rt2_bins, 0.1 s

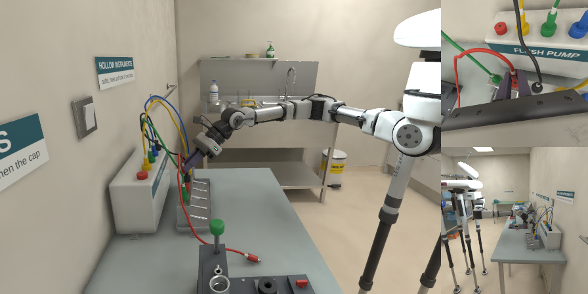R 863 -168 993, 71 29 -64, 38 -93 0, 14. Base. Camera 805 550 1325, -7 -94 -35, -100 7 1

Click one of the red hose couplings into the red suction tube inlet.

0 128 128 128 128 128 128 254 128 128 128
